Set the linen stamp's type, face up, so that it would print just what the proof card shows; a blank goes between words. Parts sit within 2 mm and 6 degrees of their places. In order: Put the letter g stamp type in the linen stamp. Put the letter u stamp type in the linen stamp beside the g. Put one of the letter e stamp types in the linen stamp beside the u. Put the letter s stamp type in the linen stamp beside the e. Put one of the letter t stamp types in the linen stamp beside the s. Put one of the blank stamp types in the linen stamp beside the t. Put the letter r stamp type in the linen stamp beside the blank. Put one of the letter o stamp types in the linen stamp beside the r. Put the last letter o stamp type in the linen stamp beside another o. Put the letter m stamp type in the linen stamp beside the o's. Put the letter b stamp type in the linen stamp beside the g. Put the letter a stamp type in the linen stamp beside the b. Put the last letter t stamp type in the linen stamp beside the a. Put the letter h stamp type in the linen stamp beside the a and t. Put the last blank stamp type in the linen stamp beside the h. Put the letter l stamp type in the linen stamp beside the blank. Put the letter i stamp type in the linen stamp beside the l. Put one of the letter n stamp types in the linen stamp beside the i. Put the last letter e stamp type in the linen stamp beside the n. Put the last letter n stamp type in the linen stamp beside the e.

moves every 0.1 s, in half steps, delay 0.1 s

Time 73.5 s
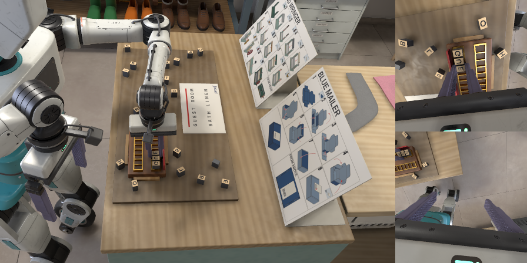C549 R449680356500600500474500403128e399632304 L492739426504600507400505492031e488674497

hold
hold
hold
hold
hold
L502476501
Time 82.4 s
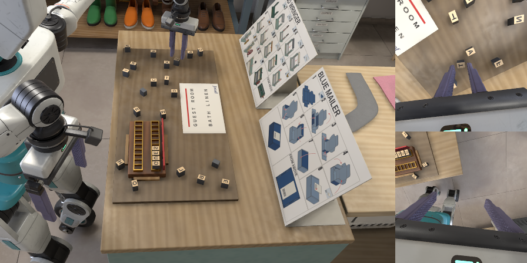C549 R449680356500600500474500403128e399632304 L506739548500600499404500529032e432673558

L501522498500504500500
L501540498500508500486
L501530498
L500512500
hold
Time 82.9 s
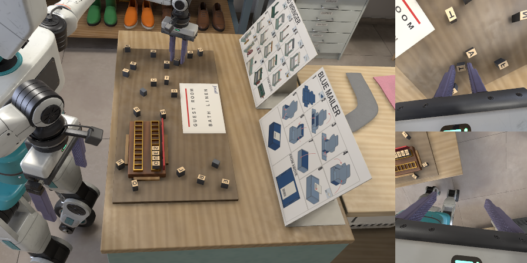C549 R449680356500600500474500403128e399632304 L506745547500600499405500532028e432674558

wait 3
L500500500500500500496
hold
hold
L500474500
L500448500
L500434500
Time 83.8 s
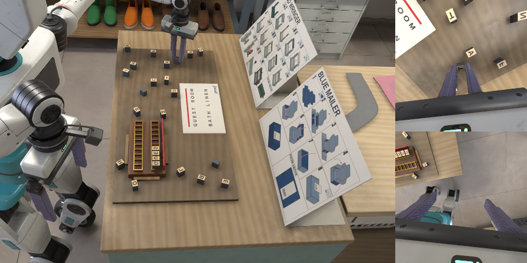C549 R449680356500600500474500403128e399632304 L506739547500600499405500532021e432673558

L499434497
L498446482500498500500
L495462462500496500500
L491476430500494500500
L486484402500490500500
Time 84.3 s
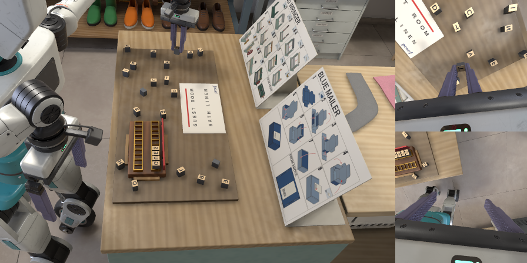C549 R449680356500600500474500403128e399632304 L505726539501600499404501530021e433673558

L484492387500488500500
L484496380498488499500
L484498380498488499500
Re502500501 L484500380498486499500e549494478
L484500380498486499500
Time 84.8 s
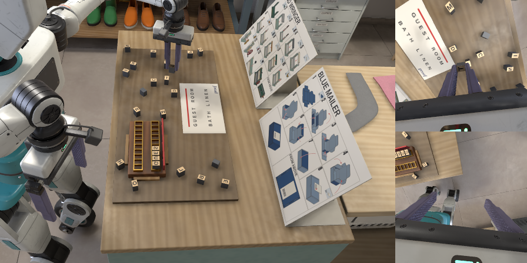C549 R449680356500600500474500403128e399632304 L501725507502600500402502518021e443673554

L485496378496488499500
L484498380496488499500
L484496380498486499500
L484496380498486499500e578492436
L484496380498488499500e574484430
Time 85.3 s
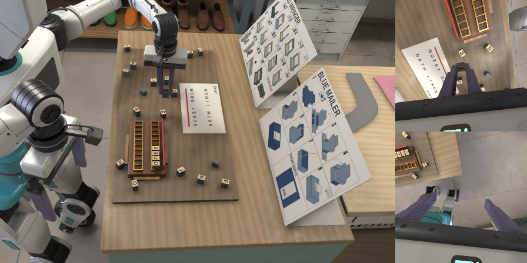C549 R449680356500600500474500403128e399632304 L497724474504600500400504506021e463671541

L484498380498488499500
L484502380498486499500
L484508385496486499500
L485516394496488499500
L488528420498492499500
